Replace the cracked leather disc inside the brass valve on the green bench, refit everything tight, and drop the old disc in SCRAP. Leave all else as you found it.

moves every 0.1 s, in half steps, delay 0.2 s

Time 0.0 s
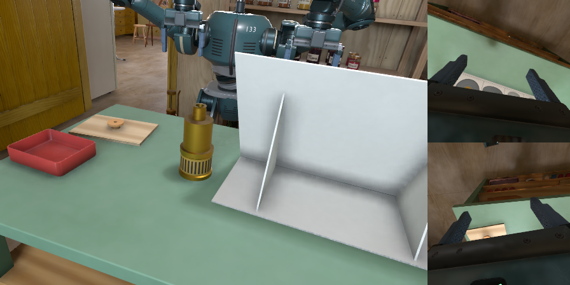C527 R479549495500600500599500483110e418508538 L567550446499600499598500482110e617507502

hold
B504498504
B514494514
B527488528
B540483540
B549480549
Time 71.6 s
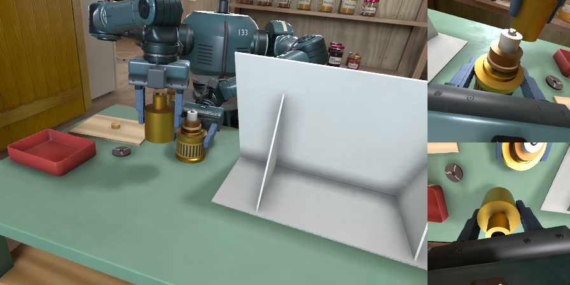C527 R479565391500600500600500504062e434525449 L492584405476524406403500525074e572535460

R554452572502466500500
R547468562500466500500
R538482551500466500500
R523504530502470500500
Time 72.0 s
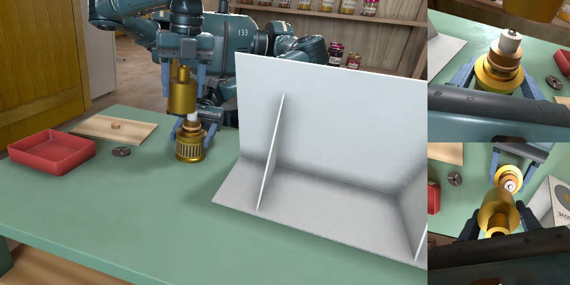C527 R490554405500600500595500530062e433519451 L492584405476524406403500525074e572535460

R511518513502476498500
R502516504500486498500
R500504502
hold
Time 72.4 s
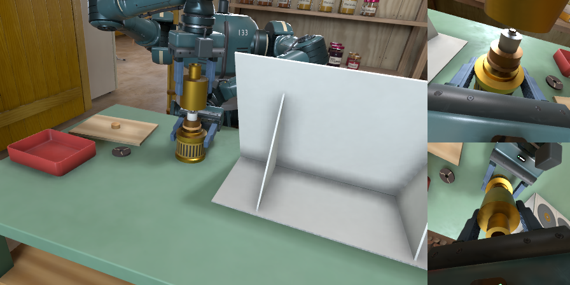C527 R494556411500600500587500549062e433519451 L492584405476524406403500525074e572535460

hold
R500514500
R500528500
R498536500
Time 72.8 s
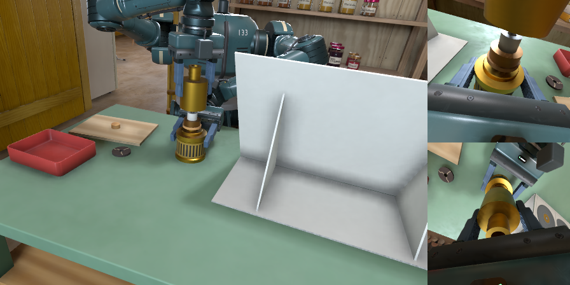C527 R494556411501600500587500549062e433520451 L492584405476524406403500525074e572535460

R500534502
R500534502
R500530500
R500522500
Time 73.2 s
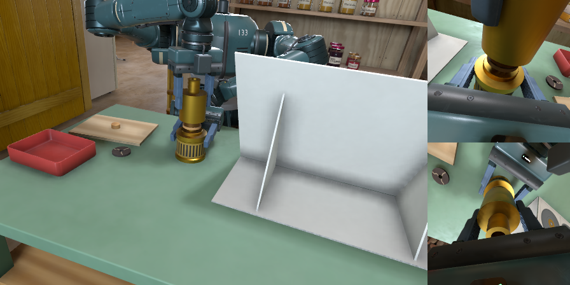C527 R494564411500600500587500549062e431523450 L492584405476524406403500525074e572535460

R500516502
R500510502
R500508500
R500504500
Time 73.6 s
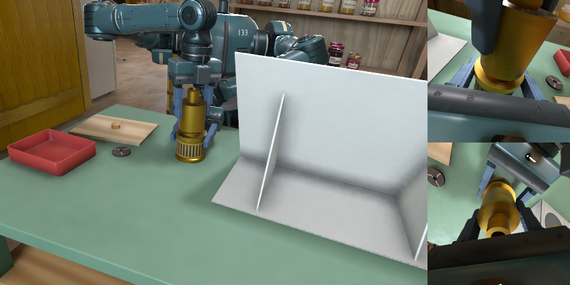C527 R494569411500600500587500549062e430526450 L492584405476525406403500525074e572535460

R500504500500498500500
R500500502
hold
R498500502498508500500
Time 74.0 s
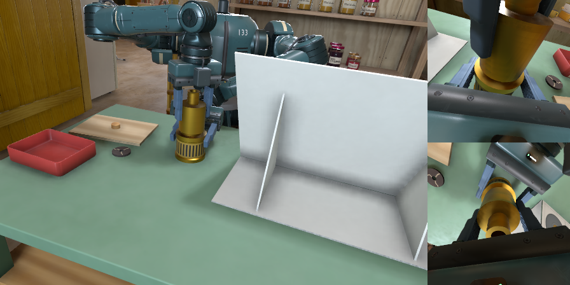C527 R494570411500600501587499550062e431526449 L492584405476525406403500525074e571535460

R498502502498546500500
R498502502500588500500e496488504
R498502502500608500500
R498502502500614500500
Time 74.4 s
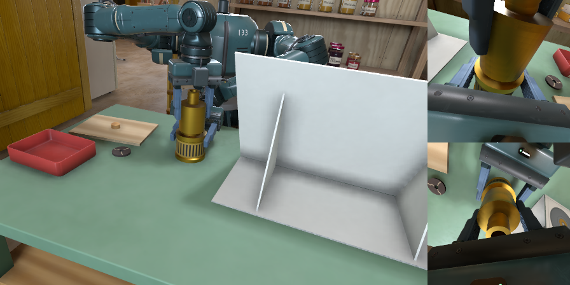C527 R494570411500600500596500530062e430526450 L492584405476524406403500525074e571535460

R500502502498612500500
R500502502498614502500
R500502502500612502500e500486504
R500502502500610500500
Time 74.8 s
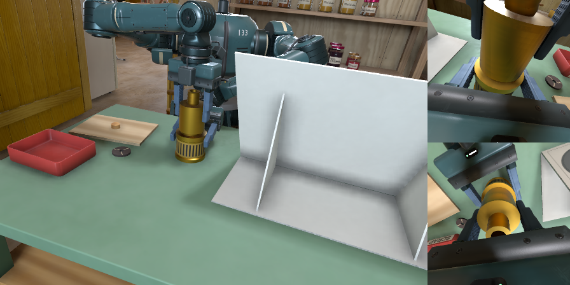C527 R494570411501600500586500449062e430524450 L492584405476525406403500525074e572535460

R500502502498612502500
R500500502500610502500
R500500500500612502500
R500500500500612502500e504484504
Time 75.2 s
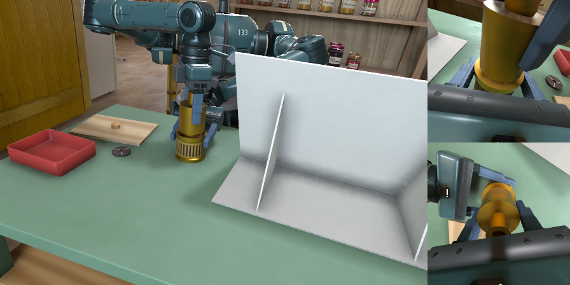C527 R494570411501600500521500402062e430522451 L492584405476525406403500525074e572535460

R500500500500612502500
R500500500500612502500
R500500500500610502500
R500500500500610502500e504482506
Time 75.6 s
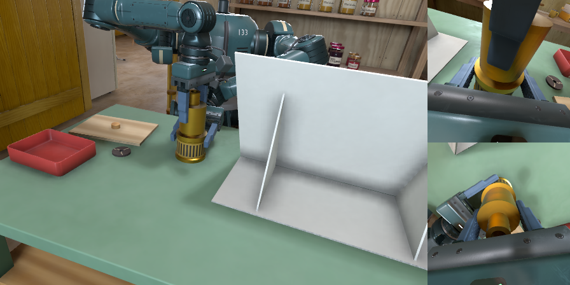C527 R494570411501600500442501419062e430519452 L492584405476525406403500525074e572535460

R498500500500612502500
R498500500500612500500
R498500500500610500500
R498500500500610500500e506482505
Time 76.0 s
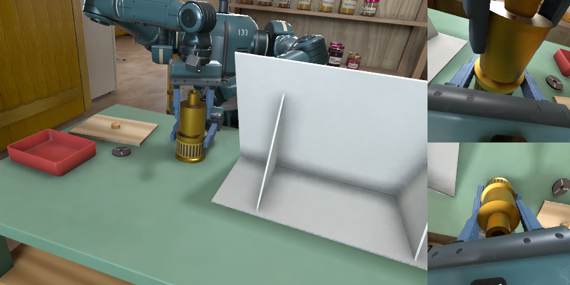C527 R494570411501600500401501488062e431516452 L492584405476525406403500525074e572535460

R498500500500612500500
R498500500500614500500
R498500500500614500500
R498500500500610500500
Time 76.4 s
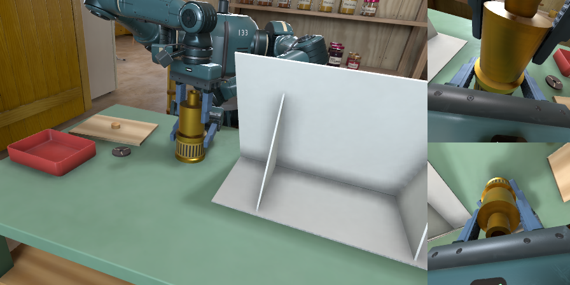C527 R494570411500600500424500565062e432513454 L492584405476525406403500525074e572535460

R498500500500612500500e507478507
R498500500500608500500
R498500500500582500500
R498502500500550500510
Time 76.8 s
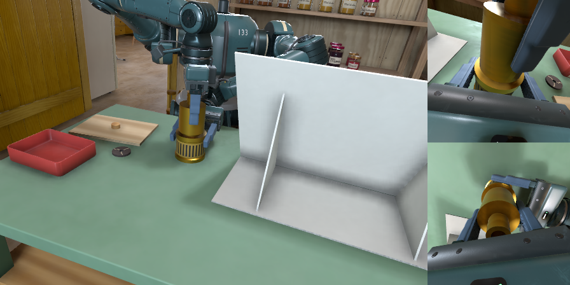C527 R494571411500600500495500600062e434509455 L492584405476525406403500525074e571535460

R498502502500524500509
hold
hold
hold
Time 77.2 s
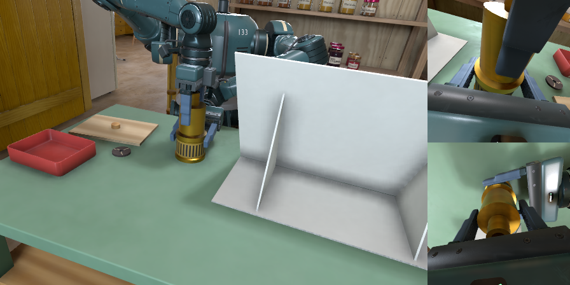C527 R494571411500600501529500596071e434507455 L492584405476525406403500525074e572535460

hold
R500500500500454500500
R500500500500408500500
R500500500500392500500
R500498500500392500500
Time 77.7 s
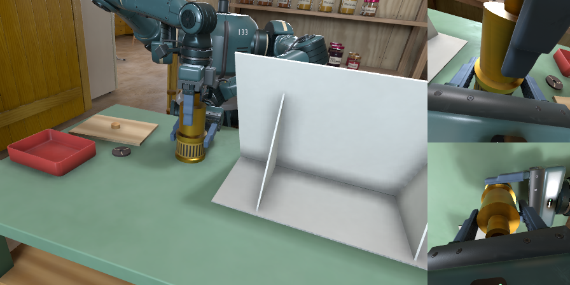C527 R494571411500600500506500600071e434508455 L492584405476525406403500525074e572535460

R500500500500388500500
R500500500500390500500e496512496
R500500500500390500500
R500498500500388500500
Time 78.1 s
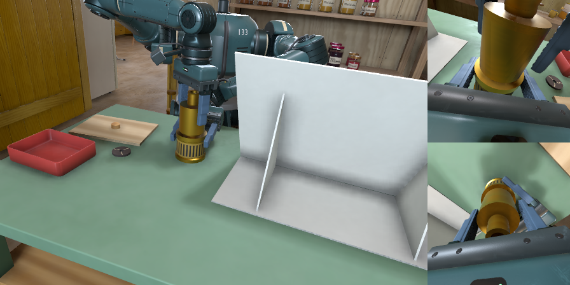C527 R494571411500600500432500573071e432512454 L492584405476525406403500525074e572535460

R500500500500388500500
R500500500500388500500
R500500502500388502500
R500500500500390500500
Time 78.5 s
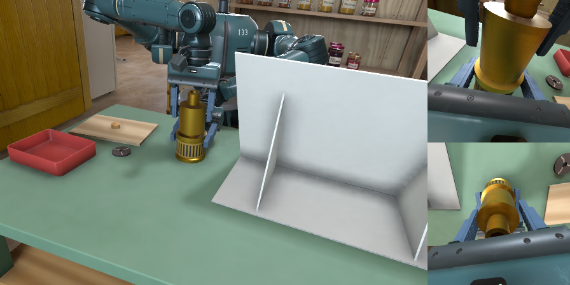C527 R494571411501600500400501500071e431515453 L492584405476525406403500525074e572535460

R500500500502388500500
R500500500500390500500e500506498
R502500502500392500500
R500498502500390500500
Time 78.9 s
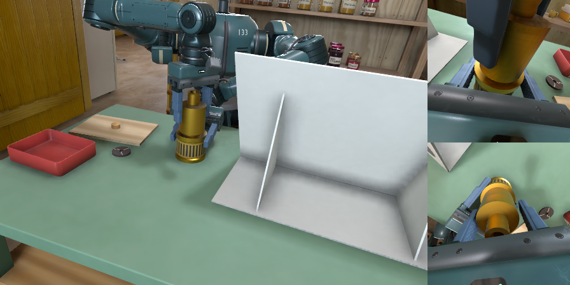C527 R494571411500600500433501426071e431519452 L492584405476525406403500525074e572535460

R500500500500388500500
R500500500500392500500
R500500500500390500500
R500500500500390502500
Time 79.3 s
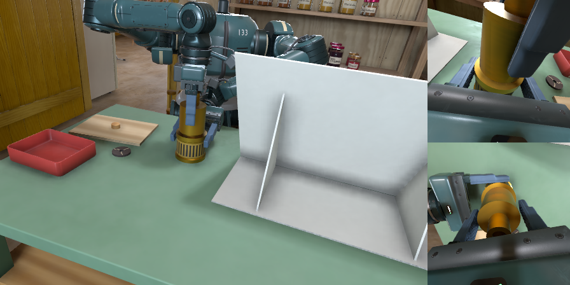C527 R494571411500600500508500400071e430521451 L492584405476525406403500525074e572535460

R500498500500388502500
R500500500502390500500e502504498
R500500500502390500500
R500498500500392500500
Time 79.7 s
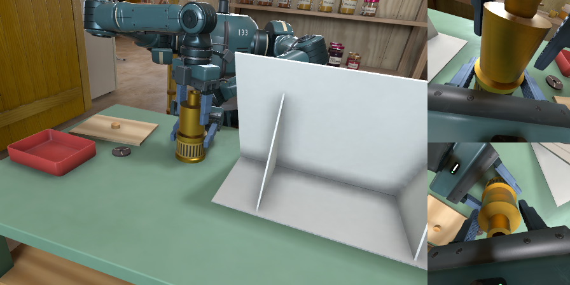C527 R494571411500600500579500438071e430524450 L492584405476525406403500525074e572535460

R500498502500390500500
R500500502500390500500
R500500500500390500500
R502500500500394500500
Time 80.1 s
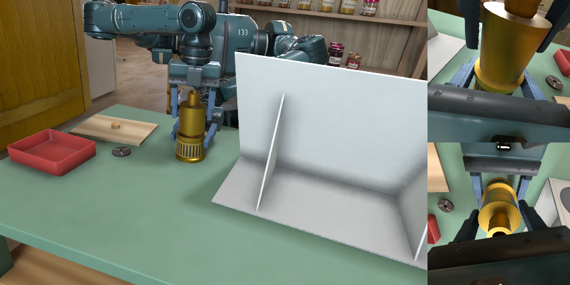C527 R494570411500600500599500515071e430525450 L492584405476525406403500525074e572535460

R500500500500420500500
R500500500500450502500
R500500500500476502500
hold
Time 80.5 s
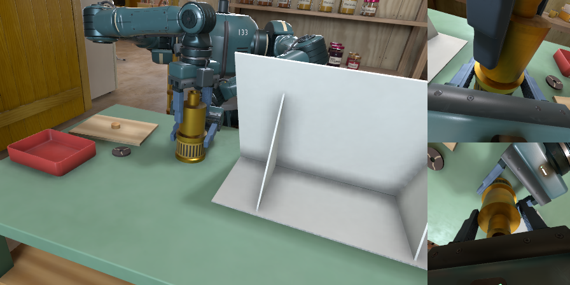C527 R494570411501600500568500573071e430527449 L492584405476525406403500525074e572535460

hold
R500498500500500500484
hold
hold
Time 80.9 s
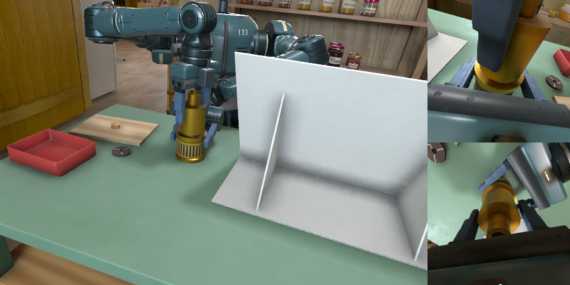C527 R494571411500600500564500577071e431528449 L492584405476525406403500525074e572535460

hold
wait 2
R500500500500546500490e496490504
R500500500500592500500
R500500500498610500500
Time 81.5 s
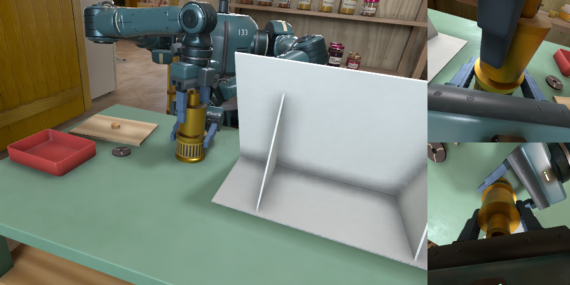C527 R494570411500600500563500577062e431528449 L492584405476525406403500525074e572535460

R500500500498612500500
R500500500498610500500
R500500500498610500500
R500500500498610500500e498486504
